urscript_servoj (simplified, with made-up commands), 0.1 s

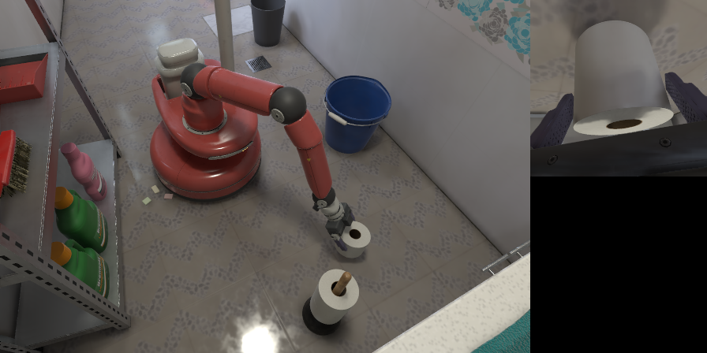R joints -24 68 2 90 -24 -13 13, 640 303 120, 46 34 -82, -59 81 0, 102. Torso joints 62. Camera 956 -221 1245, -50 27 -82, 46 89 1
servoj([-0.4202, 1.1781, 0.0324, 1.5728, -0.4125, -0.2303, 0.2199])
rq_move(17)
set_torso([0.062])

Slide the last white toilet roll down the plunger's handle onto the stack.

servoj([-0.4186, 1.0567, 0.0367, 1.6200, -0.3802, -0.1579, 0.2401])
rq_move(26)
